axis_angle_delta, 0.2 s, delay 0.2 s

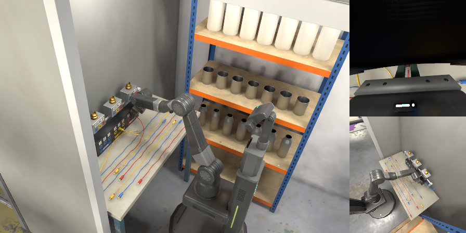R 690 -149 868, 38 0 -92, 0 -100 0, 12. Base. Camera -249 1150 2256, 33 -68 -66, -88 -47 4

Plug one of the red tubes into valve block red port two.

position: -0.2 0.0 0.0; rotation: 0.16 0.98 0.08 0.3; gripper: 2.4
